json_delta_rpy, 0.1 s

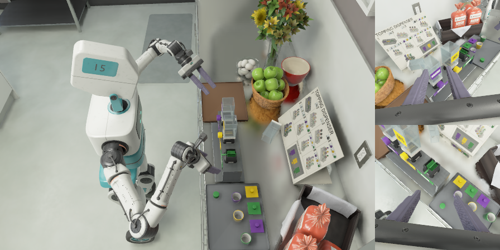R 459 -245 1176, 45 27 -85, 52 -86 0, 85. L 490 130 1247, 62 -53 -57, -65 -76 0, 45. Base. Camera 370 -884 2283, 0 61 -79, 100 -5 -4

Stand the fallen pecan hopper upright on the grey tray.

{"base": {"forward": 12.3, "left": -0.3, "turn_left": 0.5}}
